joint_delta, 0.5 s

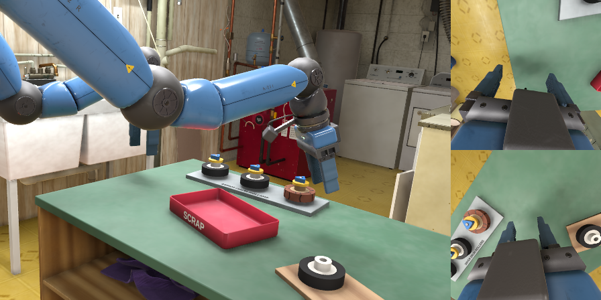R joints -1 42 61 -7 -84 22, 736 -237 115, 32 -12 -94, -36 -93 0, 48. L joints 3 22 92 0 -114 -3, 553 240 89, 0 0 -100, 0 -100 0, 94. Torso joints 713. Base. Camera 50 -811 385, 58 78 -25, 81 -58 8

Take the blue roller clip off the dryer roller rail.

R501497507500497499500 L499498505500498501500 B528499607
